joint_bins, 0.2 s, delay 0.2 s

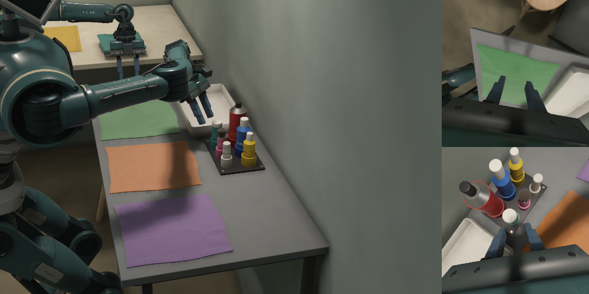R joints 91 -4 -99 65 -108 96 -58, 537 11 104, 27 -36 -89, -79 -61 1, 40. L joints 82 76 -84 100 -78 86 -77, 415 371 110, -5 -25 -97, 98 -17 -1, 42. Torso joints 316. Base. Camera -116 -1473 947, 37 78 -50, 91 -42 2

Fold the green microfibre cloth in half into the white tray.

122 126 137 129 136 128 153 94 126 128 127 127 127 126 127 97 128 128 128 128
